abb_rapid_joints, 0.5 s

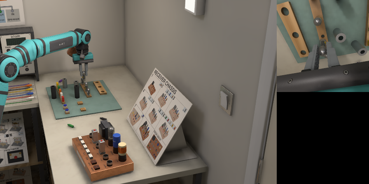R joints 27 21 74 0 86 -52, 781 -362 107, 0 0 -100, -42 91 0, 18. Base. Camera -1236 -869 948, 90 8 -42, 9 -100 0
MoveAbsJ [26.8,20.6,73.6,0.1,85.6,-51.6], vmax, fine, tool0;
g_MoveTo 17.5;
Set_base [0.0,0.0,0.0];

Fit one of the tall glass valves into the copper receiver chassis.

MoveAbsJ [32.7,12.9,78.9,0.2,88.1,-58.4], vmax, fine, tool0;
g_MoveTo 11.6;
